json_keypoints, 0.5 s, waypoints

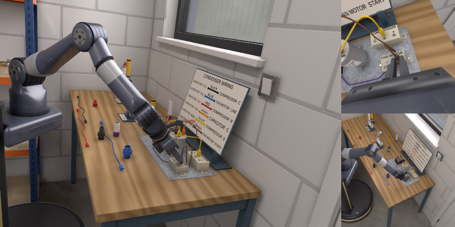R 110 -676 59, 45 -47 -76, -72 -69 1, 11. Base. Camera -786 -927 517, 90 31 -30, 36 -93 12
{"arm": {"points": [56.7, -618.9, 149.6, 121.3, -665.2, 58.4, 99.2, -686.5, 58.7]}, "base": [0.0, 0.0, 0.000]}

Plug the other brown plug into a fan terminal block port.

{"arm": {"points": [58.3, -619.6, 139.7, 117.5, -668.3, 46.9, 103.0, -682.1, 47.0]}, "base": [-0.2, 0.0, 0.000]}
